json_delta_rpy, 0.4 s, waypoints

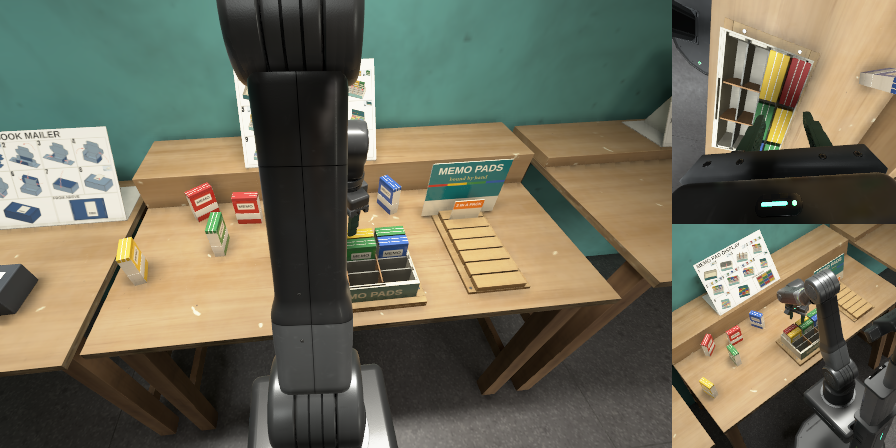R 461 -92 164, 4 1 -100, 92 39 4, 54. Base. Head -6 44. Camera -87 -9 698, 71 -8 -70, -11 -99 0

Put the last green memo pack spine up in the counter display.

{"arm": {"position": {"x": 40.0, "y": 132.6, "z": -11.8}, "rotation": {"roll": 0.2, "pitch": 1.0, "yaw": 25.4}}, "base": {"forward": -0.2, "left": -0.1, "turn_left": 0.0}, "head": {"pan": 0.1, "tilt": 0.0}}
